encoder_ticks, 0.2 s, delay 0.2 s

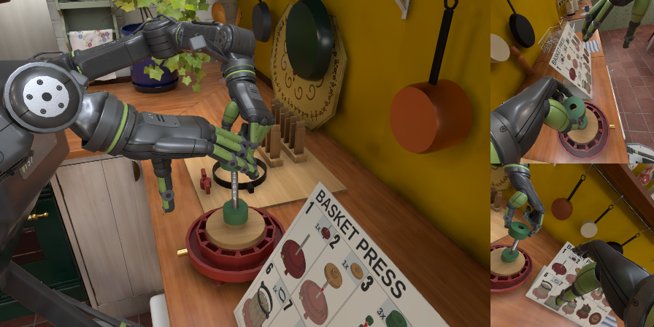R joints 116 76 -86 117 -94 61 -153, 478 -282 1223, 31 11 -94, 89 31 33, 96, tips 15 -12 123, 21 106 124, 4 106 125, -13 107 122, -28 104 102. L joints 107 14 -94 70 124 -56 9, 515 -97 1164, -32 -27 -91, -64 77 0, 29, tips 15 -16 124, 15 -74 125, 7 -45 63, -10 -43 56, -22 -41 51. Torso joints 453. Base. Camera 519 -701 1502, 2 86 -51, 100 -3 -1
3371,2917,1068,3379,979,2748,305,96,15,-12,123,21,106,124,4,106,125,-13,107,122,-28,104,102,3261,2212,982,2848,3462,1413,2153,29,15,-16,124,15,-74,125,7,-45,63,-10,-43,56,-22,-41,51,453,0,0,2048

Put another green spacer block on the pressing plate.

3371,2917,1068,3379,980,2747,304,96,15,-12,123,21,106,124,4,106,125,-13,107,122,-28,104,102,3258,2202,982,2841,3457,1420,2156,13,17,-39,120,18,-52,120,7,-45,63,-10,-43,56,-21,-41,52,453,0,0,2048
